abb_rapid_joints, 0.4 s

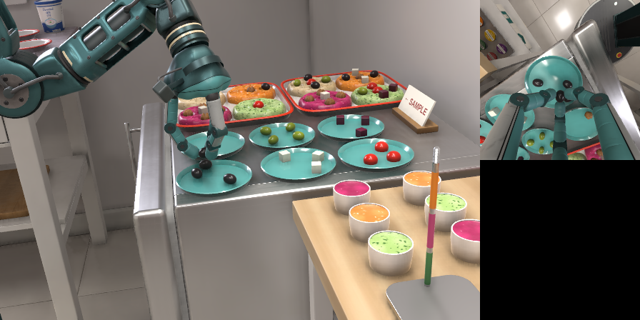R joints -16 7 115 -36 -100 -129, 430 34 905, 0 0 -100, -66 75 0, 15, tips 0 -16 152, 15 8 152, -13 7 152. Torso joints 727. Base. Camera 601 -752 1235, -14 90 -41, 99 11 -8
MoveAbsJ [-16.2,6.7,115.4,-36.5,-100.0,-128.6], vmax, fine, tool0;
g_MoveTo 15.1;
Set_thumb [0.0,-16.0,152.1];
Set_index [14.6,8.4,152.2];
Set_middle [-12.7,7.3,152.4];
Set_torso [726.8];
Set_base [0.0,0.0,0.0];

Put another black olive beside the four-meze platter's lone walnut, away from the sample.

MoveAbsJ [-31.3,12.7,108.8,-40.1,-105.4,-120.9], vmax, fine, tool0;
g_MoveTo 0.2;
Set_thumb [0.0,-13.2,150.9];
Set_index [10.2,5.8,150.0];
Set_middle [-8.7,4.9,150.4];
